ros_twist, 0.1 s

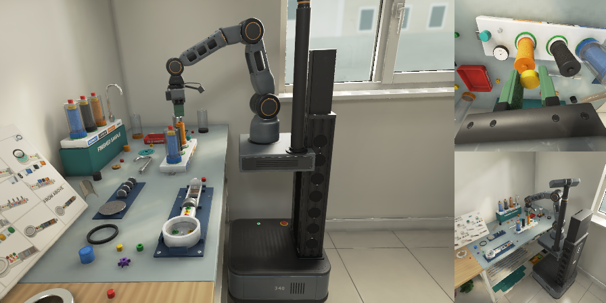R 430 109 187, 0 1 -100, -29 96 1, 27. Base. Camera 166 1244 427, 5 -94 -35, -100 -4 -4

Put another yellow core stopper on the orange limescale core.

twist: {linear: {x: 0.008, y: -0.016, z: -0.008}, angular: {x: 0.00, y: -0.01, z: -0.04}}
gripper: {position: 0.017}
cmd_vel: {linear: {x: 0.000, y: 0.000}, angular: {z: 0.00}}
